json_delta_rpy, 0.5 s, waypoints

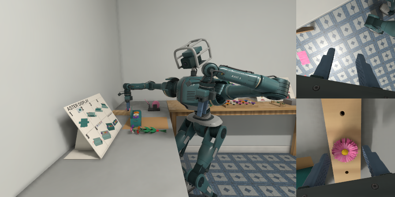R 344 -510 67, 0 0 -100, -56 -83 0, 62. L 351 315 202, 2 -15 -99, -98 -21 1, 40. Base. Camera 950 745 416, -55 -82 -19, -83 56 -4

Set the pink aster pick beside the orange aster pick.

{"right": {"position": {"x": 0.5, "y": -0.1, "z": -12.2}, "rotation": {"roll": 0.0, "pitch": -0.1, "yaw": 0.0}, "grip": 0.53}, "left": {"position": {"x": 0.2, "y": 0.7, "z": 0.3}, "rotation": {"roll": 0.0, "pitch": 0.1, "yaw": 0.0}}, "base": {"forward": 0.0, "left": 0.2, "turn_left": 0.0}}
